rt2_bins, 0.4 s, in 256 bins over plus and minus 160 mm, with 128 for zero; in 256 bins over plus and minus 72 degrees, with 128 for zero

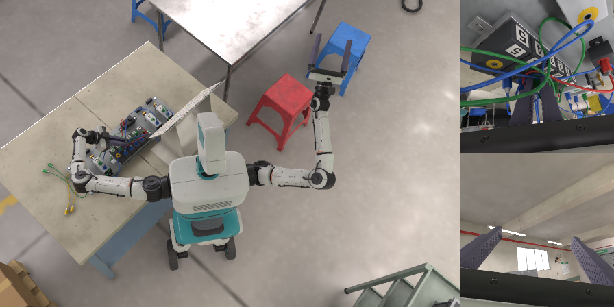R 378 -538 862, 74 -25 63, -13 -96 -24, 128. L 452 367 87, 10 -74 -67, 99 12 1, 13. Base. Camera -562 187 1995, 41 -18 -90, -19 -98 10

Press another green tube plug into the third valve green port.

0 132 130 129 128 128 128 0 128 126 129 133 128 128 254 128 128 128
